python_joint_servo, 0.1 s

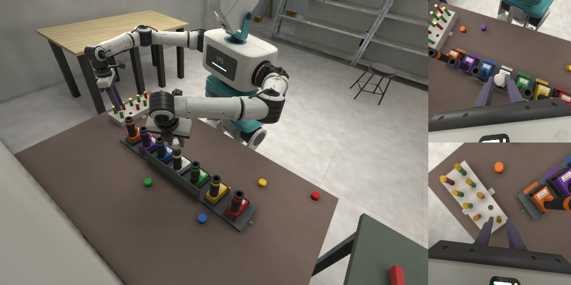R joints 92 36 -90 65 -82 96 -118, 552 -254 106, -12 8 -99, 52 85 0, 36. L joints 104 34 -100 63 -55 101 -104, 503 198 197, -31 -29 -91, -69 73 1, 33. Torso joints 298. Base. Camera 779 674 747, -50 -51 -70, -77 63 9
right.servo_j([1.603, 0.623, -1.563, 1.142, -1.428, 1.673, -2.064])
right.gripper.move(0.036)
left.servo_j([1.824, 0.595, -1.738, 1.106, -0.955, 1.770, -1.824])
left.gripper.move(0.033)
torso.move(0.298)
base.move(0.000, 0.000, 0.000)

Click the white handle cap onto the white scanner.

right.servo_j([1.601, 0.625, -1.566, 1.144, -1.434, 1.669, -2.066])
left.servo_j([1.822, 0.594, -1.738, 1.107, -0.959, 1.764, -1.823])
left.gripper.move(0.000)
